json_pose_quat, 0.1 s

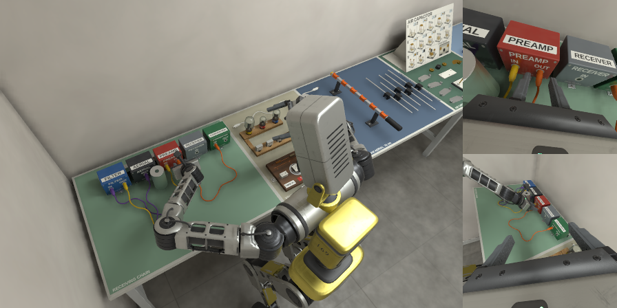R 375 -110 303, 59 66 -47, 81 -47 35, 110. L 606 198 57, 80 -14 -59, -17 -99 0, 37. Base. Camera -154 532 1156, 47 -39 -79, -63 -78 1
{"right": {"position": [0.375, -0.110, 0.303], "rotation": [0.111, -0.694, -0.504, -0.503], "gripper": 0.110}, "left": {"position": [0.606, 0.198, 0.057], "rotation": [0.038, 0.888, -0.076, 0.451], "gripper": 0.037}, "base": [0.000, 0.000, 0.000]}

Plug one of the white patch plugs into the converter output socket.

{"left": {"position": [0.580, 0.201, 0.090], "rotation": [0.056, 0.884, -0.110, 0.451]}}
